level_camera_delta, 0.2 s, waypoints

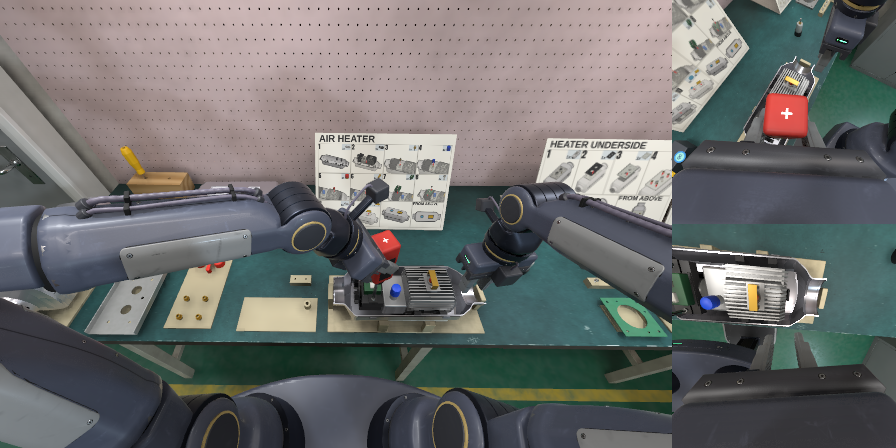R 280 486 261, 0 100 0, 99 0 16, 30. L 87 404 274, 60 76 25, 40 -1 -92, 42. Base. Head 0 49. Camera 678, 0 75 66, 100 0 0

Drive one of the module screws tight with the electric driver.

R500500500 L499503499501503501490 B500500500 E500500
